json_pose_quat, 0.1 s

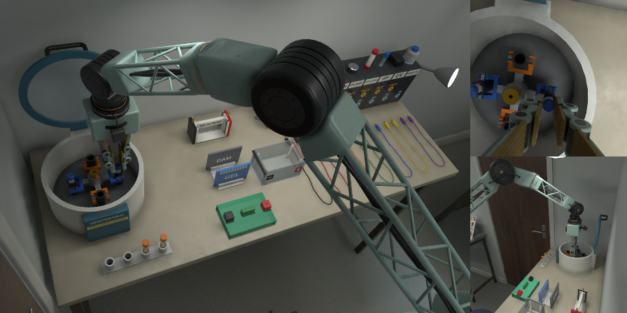R 800 542 995, -1 0 -100, 4 -100 0, 18. Base. Camera 95 651 1997, 50 -36 -79, -39 -91 16
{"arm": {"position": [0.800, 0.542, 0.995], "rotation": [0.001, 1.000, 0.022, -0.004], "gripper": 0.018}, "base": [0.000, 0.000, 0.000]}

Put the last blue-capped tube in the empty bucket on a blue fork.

{"arm": {"position": [0.800, 0.542, 0.994], "rotation": [0.000, 1.000, 0.022, -0.002], "gripper": 0.016}}
